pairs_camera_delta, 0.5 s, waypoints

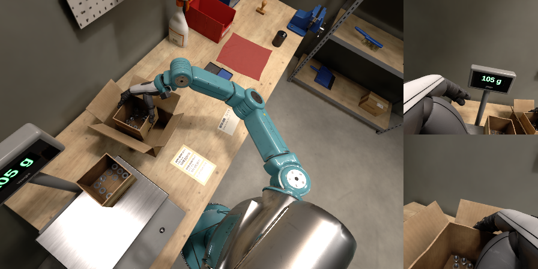R -231 -76 669, -36 78 51, -89 -44 4, 96, tips 15 -13 122, 21 108 123, 4 103 125. L -180 240 225, 10 -41 91, 98 22 -1, 96, tips 15 12 123, 21 -106 124, 4 -106 125. Camera 1678, 15 -38 -91

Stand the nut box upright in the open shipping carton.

R: position x=-9 y=+23 z=+54 rotation rx=+0.0 ry=-0.1 rz=-0.5 grip=-7 thumb thumb_x=-1 thumb_y=+4 thumb_z=+1 index index_x=-1 index_y=-9 index_z=+3 middle middle_x=+1 middle_y=-7 middle_z=+0 | L: position x=+0 y=+0 z=+0
